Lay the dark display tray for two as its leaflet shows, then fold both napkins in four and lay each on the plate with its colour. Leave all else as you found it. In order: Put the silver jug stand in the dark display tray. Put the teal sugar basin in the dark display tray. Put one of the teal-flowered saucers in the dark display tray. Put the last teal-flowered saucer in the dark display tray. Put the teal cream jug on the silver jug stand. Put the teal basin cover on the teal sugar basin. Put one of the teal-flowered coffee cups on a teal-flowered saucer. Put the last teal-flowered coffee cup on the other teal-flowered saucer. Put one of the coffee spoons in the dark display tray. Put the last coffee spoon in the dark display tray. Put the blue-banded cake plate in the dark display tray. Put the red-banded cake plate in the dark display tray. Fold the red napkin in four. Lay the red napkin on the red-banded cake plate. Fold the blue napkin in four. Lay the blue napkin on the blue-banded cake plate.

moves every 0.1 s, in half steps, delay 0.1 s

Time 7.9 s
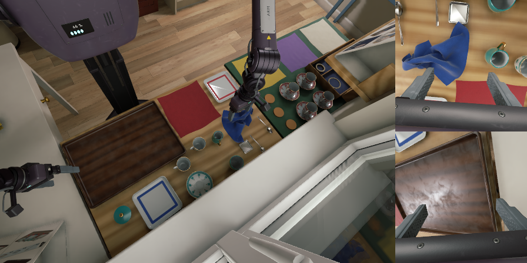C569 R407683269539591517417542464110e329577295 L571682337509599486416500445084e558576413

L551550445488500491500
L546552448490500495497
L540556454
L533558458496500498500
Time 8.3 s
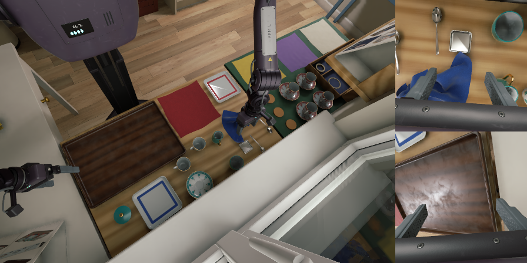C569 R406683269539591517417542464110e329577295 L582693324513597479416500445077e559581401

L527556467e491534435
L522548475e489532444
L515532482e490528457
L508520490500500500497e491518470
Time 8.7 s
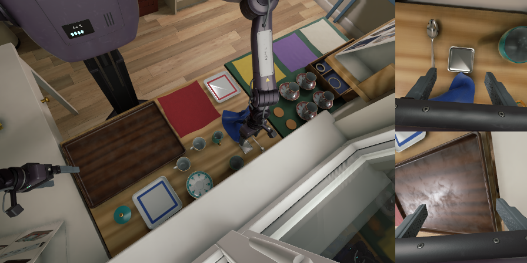C569 R406683269539591517417542464110e329577295 L588705317514597478416500445077e558588388

L504508495
hold
hold
hold
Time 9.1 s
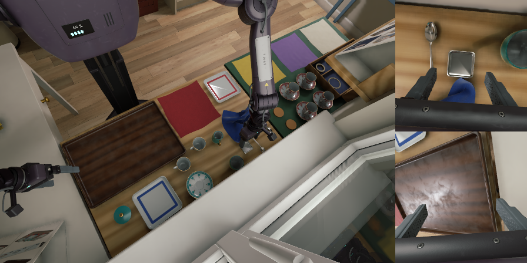C569 R406683269539591517417542464110e329577295 L589707316514597478416500445075e557591384

hold
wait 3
L499498506
hold
hold
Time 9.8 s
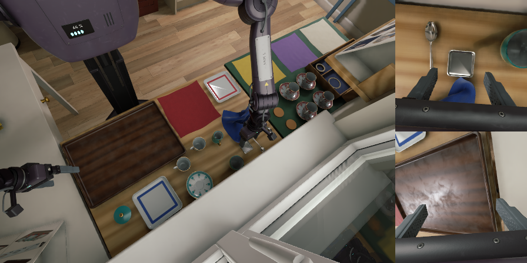C569 R406683269539591517417542464110e329577295 L589707316514597478416500445074e557590384

hold
L502506499
L502516496
L503528493
L506536494
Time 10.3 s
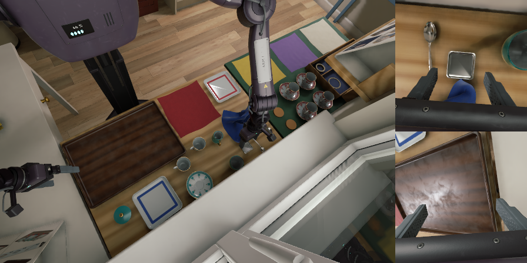C569 R406683269539591517417542464110e329577295 L589710315514597478416500445074e556592383

L505540492
L505538492499498498500
L503530493
L502520496
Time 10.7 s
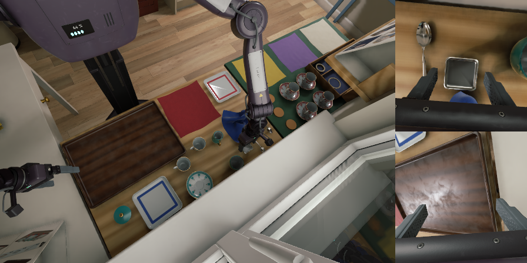C569 R406683269539591517417542464110e329577295 L590719313514597479417500445074e553599378

L502508499
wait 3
L499498503500500500466
hold
hold
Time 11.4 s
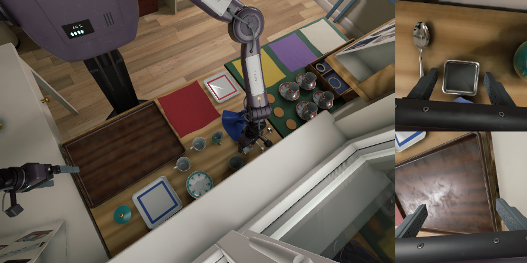C569 R406683269539591517417542464110e329577295 L591721313515597478417500445074e551602376

hold
hold
hold
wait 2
L502488496
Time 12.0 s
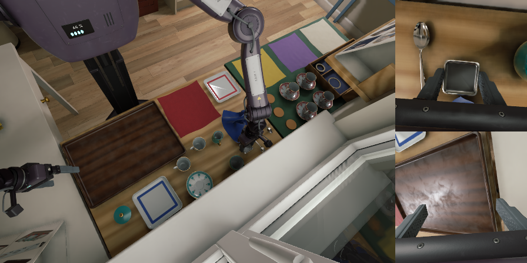C569 R406683269539591517417542464110e329577295 L591721313515597478417500445055e551602376

L505478492
L505470492
L503464493
L496448498e513462506
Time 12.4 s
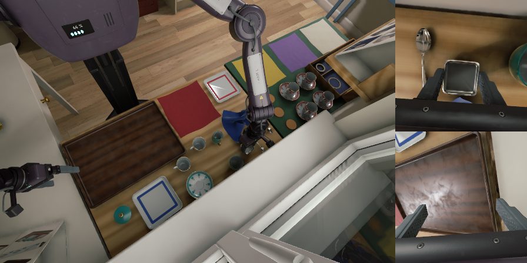C569 R406683269539591517417542464110e329577295 L592717311515597478417500445055e552599376

L487436506
L478428506
L468428505
L452442499
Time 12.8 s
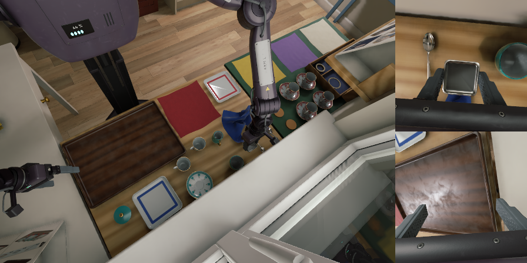C569 R406683269539591517417542464110e329577295 L589704311515596478417500445055e556590381

L435460490
L417478483e500486493
L405490479e496492479
L397496477e494498475
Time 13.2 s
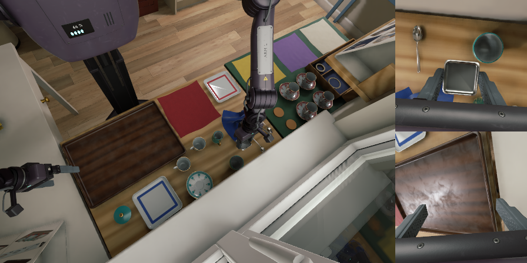C569 R406683270539591517417542464110e329577295 L576695309515596478417500445055e558584385

L397496477
L398496478
R499498503 L399494477
L399496477e483506449
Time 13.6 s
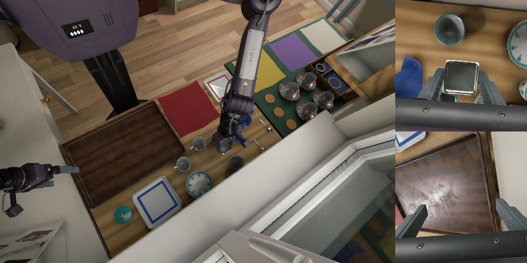C569 R406683269539591517417542464110e329577295 L553694303515597478417500445055e556585380

L397496477e479504443
L398496476
L397496477
L398496478
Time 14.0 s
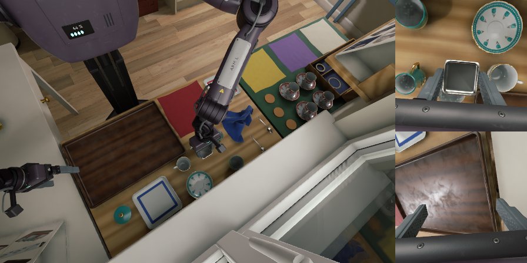C569 R406683269539591517417542464110e329577295 L531693298515597478417500445055e552586368

L400496479e460514438
L399500480e454512437
L399504480e448518438
L398510483e444538447
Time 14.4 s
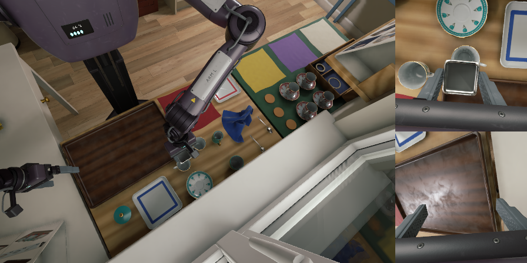C569 R406683269539591517417542464110e329577295 L508693293515597479417500445055e543590355

L399512485e443550457
L399512485e435542455
L399512485e426530452
L397512486e421524455
